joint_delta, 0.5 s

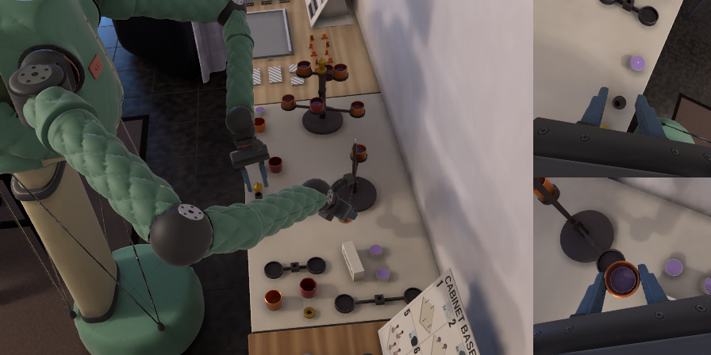R joints 88 55 -121 103 -119 23 25, 822 -277 117, 45 39 -81, 66 -75 1, 47. L joints 62 31 -99 118 -137 48 23, 572 -127 99, 15 -57 -81, -97 -26 0, 41. Torso joints 848. Base. Camera 634 -1354 1397, -2 70 -72, 100 -6 -8

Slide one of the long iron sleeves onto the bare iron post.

R501505499520495505498490 L500500500499500500500500 B500500500
